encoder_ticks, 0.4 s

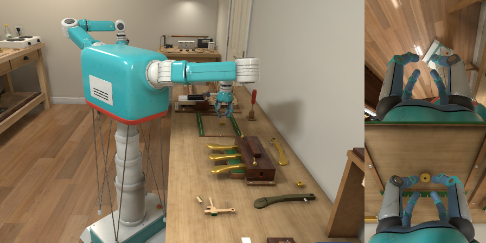R joints 73 85 -80 125 -90 73 -124, 364 -339 911, 0 1 -100, 100 1 0, 38, tips 0 -26 123, 26 0 123, 0 26 123, -26 0 123. L joints 82 114 -69 127 -68 90 17, 301 444 1069, 1 0 -100, 96 -27 1, 36, tips 0 25 123, 25 0 123, 0 -24 123, -25 0 123. Torso joints 433. Base. Camera -738 -1110 1460, 66 63 -41, 70 -71 2
2881,3012,1133,3475,1025,2881,632,38,0,-26,123,26,0,123,0,26,123,-26,0,123,2986,3348,1265,3487,1280,3068,2236,36,0,25,123,25,0,123,0,-24,123,-25,0,123,433,0,0,2048

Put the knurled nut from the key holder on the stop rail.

2875,3007,1131,3471,1016,2876,636,43,0,-29,123,29,0,123,0,29,123,-29,0,123,2986,3347,1265,3487,1280,3068,2236,36,0,25,123,25,0,123,0,-25,123,-25,0,123,433,0,0,2048
